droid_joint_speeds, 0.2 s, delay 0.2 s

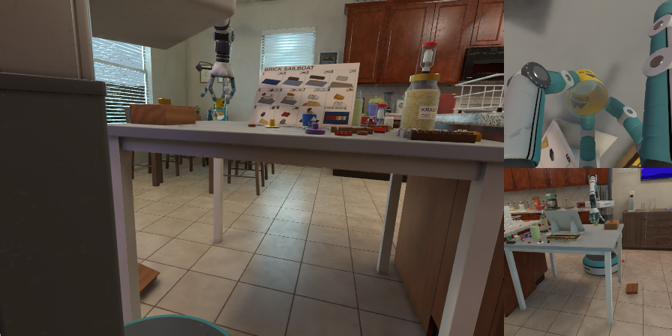R joints -48 54 71 6 47 38, 513 532 953, 3 15 -99, 99 9 5, 40, tips 0 -29 146, 97 -32 142, 16 23 146, -16 21 147, -90 -29 145. Torso joints 760. Base. Camera -91 -486 888, 60 77 -21, 79 -61 3

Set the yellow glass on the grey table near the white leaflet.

[0.02, 0.08, -0.07, 0.00, -0.02, 0.01, 0.84, 0.000, 0.000, 0.000, 0.000, 0.000, 0.000, 0.000, 0.000, 0.000, 0.000, 0.000, 0.000, 0.000, 0.000, 0.000, 0.000, 0.000, 0.000, 0.00]
